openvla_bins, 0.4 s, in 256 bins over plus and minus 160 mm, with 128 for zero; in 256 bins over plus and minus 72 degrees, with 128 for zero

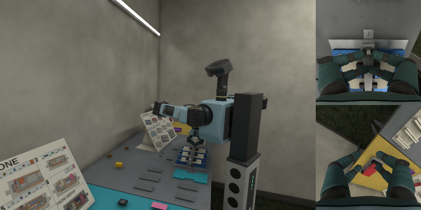R 546 141 1585, -7 95 31, -95 2 -30, 34, tips 19 -25 131, 19 25 131, -19 25 131, -19 -25 131. L 276 306 1276, -2 99 14, 95 6 -31, 11, tips 19 13 109, 19 -14 109, -19 -6 108, -19 6 108. Base. Camera 521, 2 -99 -15

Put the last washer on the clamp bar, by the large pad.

128 128 128 128 128 128 77 128 128 128 128 128 128 128 128 128 128 128 128 128 128 128 128 128 128 48 128 135 130 128 120 130 128 119 130 128 136 130 128 128 128
